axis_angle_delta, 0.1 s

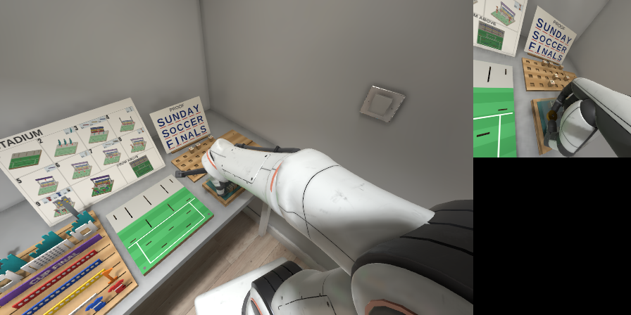R 471 6 39, -1 1 -100, 96 -29 -1, 8, tips 21 46 154, 25 87 155, 9 64 89, -14 61 79, -31 60 72. Camera 16 125 637, 66 -27 -70, -38 -92 0

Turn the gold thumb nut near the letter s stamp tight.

position: 0.0 0.0 0.1; rotation: -0.05 0.02 -1.00 4.5; gripper: 0.0; thumb: 0.8 1.8 -0.8; index: 0.2 -1.4 -0.6; middle: 0.0 -0.1 0.0; ring: 0.0 0.0 0.0; little: 0.1 0.0 0.1
